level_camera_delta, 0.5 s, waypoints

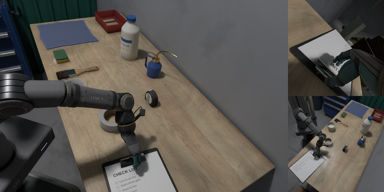R 34 685 370, 2 100 -4, 37 -5 -93, 46, tips 13 10 105, 20 69 105, 5 69 106. Camera 717, 8 70 71, 99 -11 0

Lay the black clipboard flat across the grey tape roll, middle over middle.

R500519499500500500499t500502500i500499500m500499500
